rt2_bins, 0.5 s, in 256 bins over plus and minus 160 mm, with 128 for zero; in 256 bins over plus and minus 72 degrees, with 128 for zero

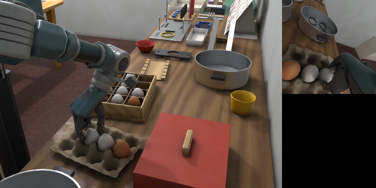R 411 -160 54, 1 0 -100, -52 -86 0, 21, tips 15 22 124, 15 72 125, 7 44 72, -10 40 64, -21 39 58. Base. Camera 751 -740 566, -27 82 -50, 95 31 0

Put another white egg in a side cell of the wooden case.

0 127 131 156 128 128 128 240 127 123 130 128 132 130 128 128 125 128 128 124 128 129 126 128 128 128
